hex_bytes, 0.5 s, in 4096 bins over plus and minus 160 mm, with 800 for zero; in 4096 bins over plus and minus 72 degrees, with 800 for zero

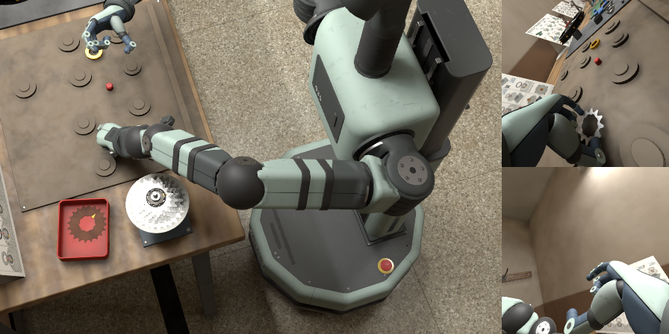R -254 1347 779, 32 0 -95, -82 -50 -27, 37, tips 13 5 95, 13 74 96, 5 36 62, -8 34 55. L -267 1587 677, 1 100 0, 83 -1 -56, 29, tips 13 -11 92, 13 -68 92, 5 -38 53, -8 -36 47. Base. Camera 2453, 1 93 37, 100 -1 0

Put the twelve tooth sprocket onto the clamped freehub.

7907E778F80683D8018AF80080080080080080080080080080080080080080071F800800800D36800800800800800800800800800800800800800800800
